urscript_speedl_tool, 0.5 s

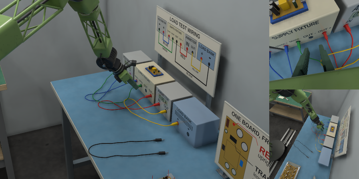R 25 936 1649, 60 77 21, 34 -1 -94, 31. Base. Camera 1015, 1 50 87, 100 -2 0

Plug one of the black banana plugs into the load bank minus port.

speedl(in_tool([0.000, 0.000, 0.000, 0.00, 0.00, 0.00]), a=5)
rq_move(179)
set_base([-0.059, -0.082, 0.001])
